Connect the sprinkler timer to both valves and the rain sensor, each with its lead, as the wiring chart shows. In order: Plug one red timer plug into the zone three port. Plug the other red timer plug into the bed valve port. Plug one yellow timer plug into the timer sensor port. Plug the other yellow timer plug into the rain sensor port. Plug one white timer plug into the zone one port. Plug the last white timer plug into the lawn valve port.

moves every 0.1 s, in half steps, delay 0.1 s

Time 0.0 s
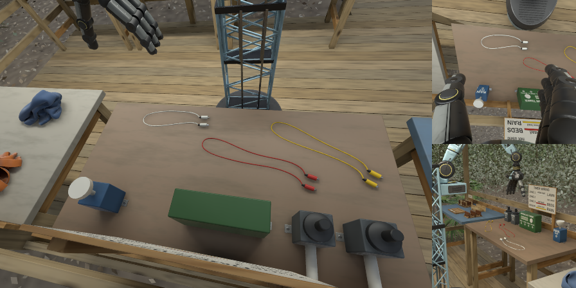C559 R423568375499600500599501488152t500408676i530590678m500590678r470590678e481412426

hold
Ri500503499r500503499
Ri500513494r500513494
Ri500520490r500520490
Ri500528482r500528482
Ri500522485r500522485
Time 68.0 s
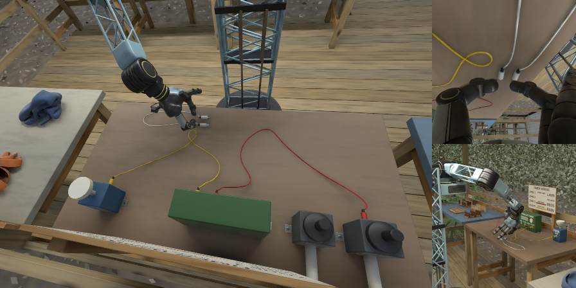C559 R451660378542591505498496600020t500477658i530622659m500521660r470624657e390534465

hold
R501500502
hold
R501500502
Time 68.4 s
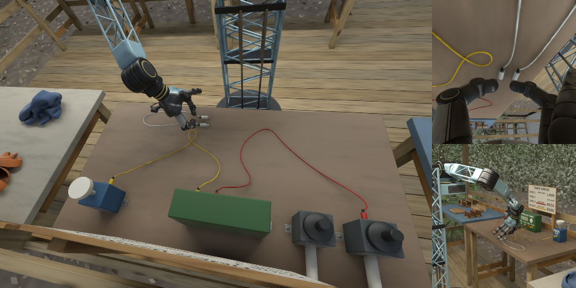C559 R451660378542591505498496600020t500477658i530622659m500521660r470624657e390534465

hold
hold
R510516503
R518532503500502500500
R518542501500504500500
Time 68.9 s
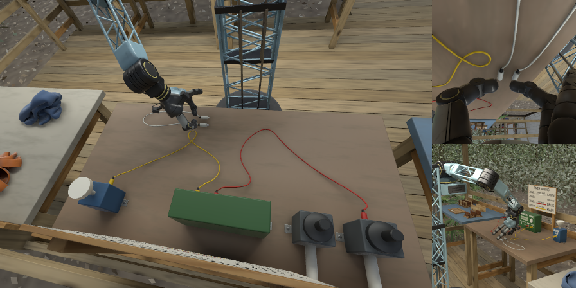C559 R453662378542591505498496600020t500477658i530622659m500521660r470624657e390535465

R511542501e505530493
R507536502e505528496
R503526500e503518498
R502516499
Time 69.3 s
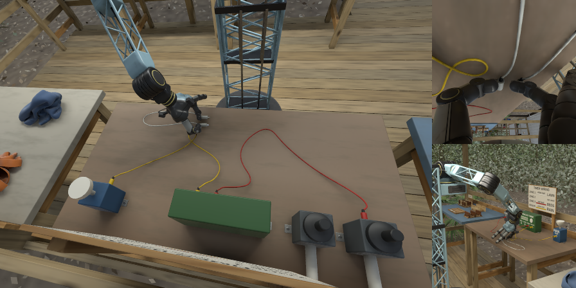C559 R455671378542590504500495600020t500477658i530622659m500521660r470624657e391541463

R500508500
hold
Rt500502500i500502498m500499501
Rt500505500m500496501
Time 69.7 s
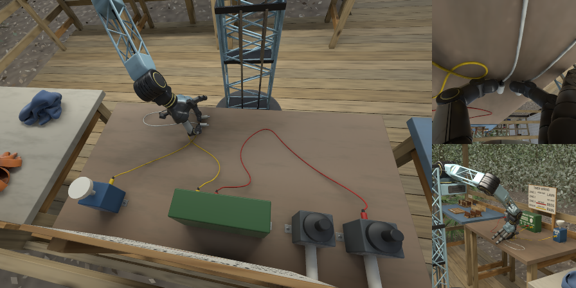C559 R455672378542591504500495600019t500478658i530622659m500520659r470624657e391542463

hold
Rt500505500m500496501
Rt500504500m500495500
Rm500495500
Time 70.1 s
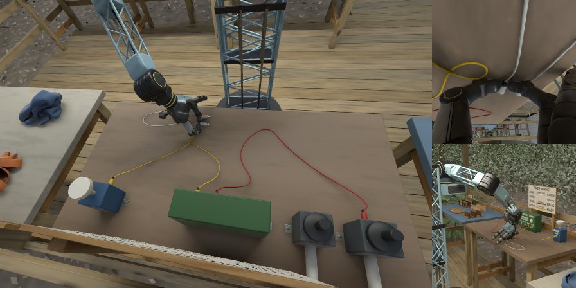C559 R455672378542591504500496600009t500483658i530621660m500515660r470624657e391542463

Rt500499500m500499500
Rt500503498i500502498m500494497r500498502
R500500500i500500499r500495504
R498490501i500499500r500494505
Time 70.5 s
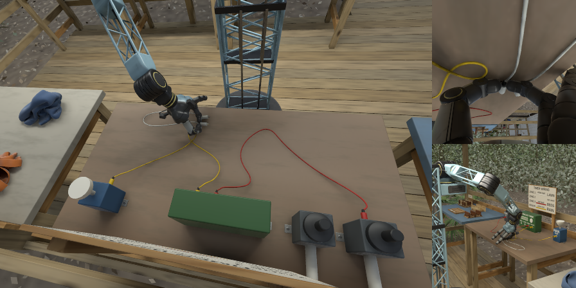C559 R455672378542591504500496600008t500483658i530621660m500514660r470624658e391542463

R497476500t500504498m500494497r500494505
R494466499i500501499m500493497r500495504
R494464499t500505497i500502498m500492496r500494504e496482511
R492468499i500501499r500492505
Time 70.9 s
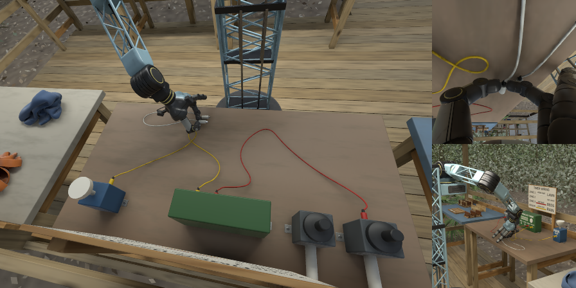C559 R454667378542591504500496600008t500483658i530615665m500514660r470617663e391539463

R494474499t500506496i500499500m500491495r500493505
R498484501i500499500m500490495r500494504
Rt500507496m500489494r500494504
R500500500i500502499m500488494r500492505
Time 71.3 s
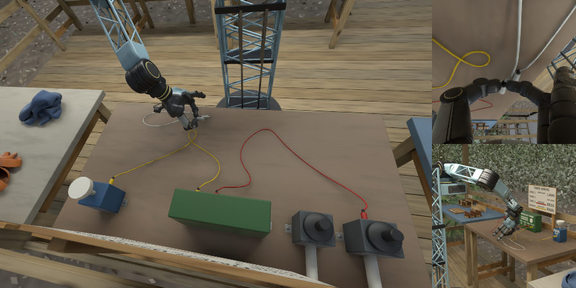C559 R453662378542591504500496600008t500483658i530609670m500514660r470609669e390535465

Rt500508496i500502498r500492504
Ri500502499m500487493r500492504
Rt500508495i500501499r500493504
hold
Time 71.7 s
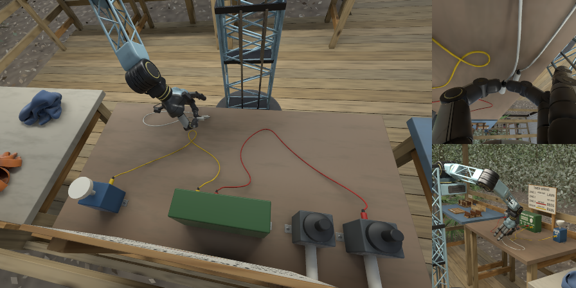C559 R453662378542591504500496600007t500483658i530606671m500514660r470599674e390535465

R499500498
Ri500502498r500497501
hold
hold
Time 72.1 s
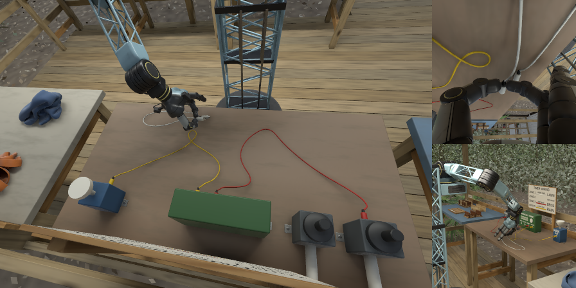C559 R453662378542591504500496600007t500483658i530603674m500514660r470595676e390535465

R507488492500504500500
R516476485500508500500
R524470476500518500500
R533470468500528500500e499484493
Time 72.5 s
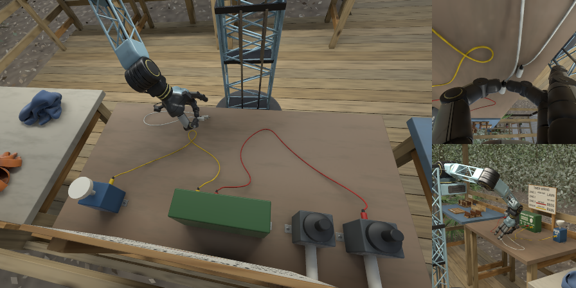C559 R455659376542591502504496600007t500483658i530602674m500514660r470595676e390534464

R540472463500534500500t500509495m500486492e502488486
R543478461500536500500t500511494m500483490e503484478
R545482457500536500500t500512492m500481488e503482472
R545484457500536500500t500514491m500478486e505482465
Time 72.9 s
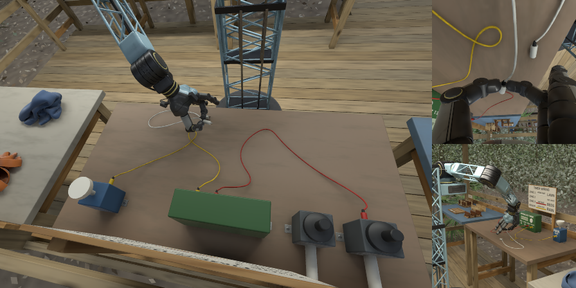C559 R463654367541591492530495595007t500483658i530602674m500513660r470595676e390530460

R546488458500534500500t500515491m500477485e507486461
R548490457498534501500t500516490i500507496m500476484r500501500e509492460
R548492454498536501500m500475484
R545494454498538501500t500517489m500475483
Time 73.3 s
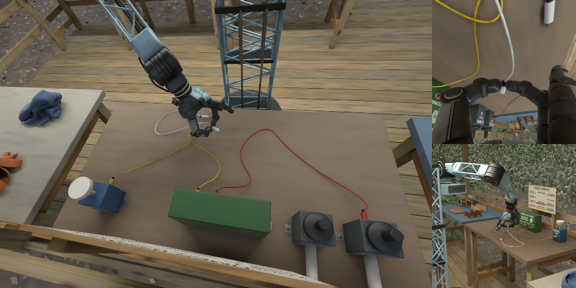C559 R473651357537591481554495584007t500483659i530603673m500513660r470595676e392527451

R545494454498536501500m500474483e511520466
R547496453500536500500e512540470
R545498451500536500500e515554470
R545500451498536501500e518560471
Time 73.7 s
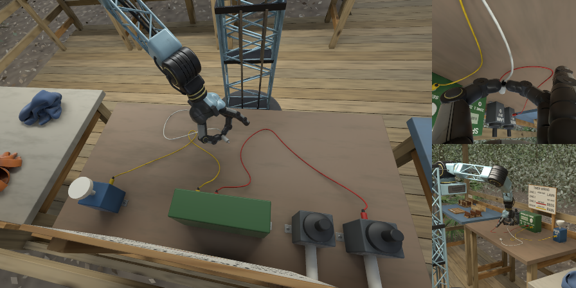C559 R482650346531591472574495567007t500483659i530607671m500513660r470596676e394531442

R545502451498538501500e522568470
R544504449498538501500e525572467
R544506447498536501500e531574462
R544508447498536501500e538572457
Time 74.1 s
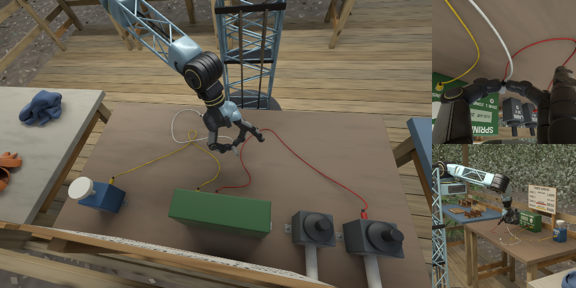C559 R492651335522591465590495544007t500483659i530607671m500513660r470596676e399544435

R544512447498536501500e544570452
R545514444500536500500
R542518441501536502500e553528425
R541520439500536503500e556494407
